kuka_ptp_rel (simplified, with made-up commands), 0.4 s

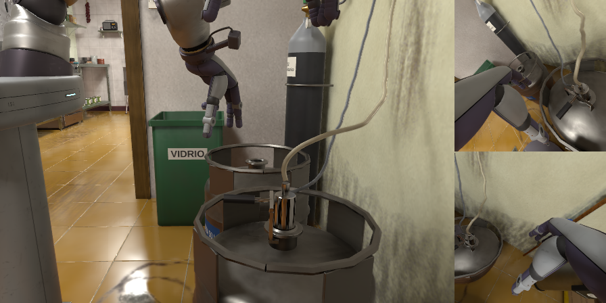R joints 4 22 126 -115 11 99, 533 -229 894, -3 5 -100, 100 6 -3, 106, tips 16 -12 136, 28 115 137, 5 116 138, -18 116 134. L joints -28 65 90 117 -65 -37, 467 40 716, 0 0 -100, -38 -92 0, 106, tips 16 12 136, 28 -115 137, 6 -116 138, -11 -31 88. Camera 505 -632 832, -4 97 -25, 100 4 0

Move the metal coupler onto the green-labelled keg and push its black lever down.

END
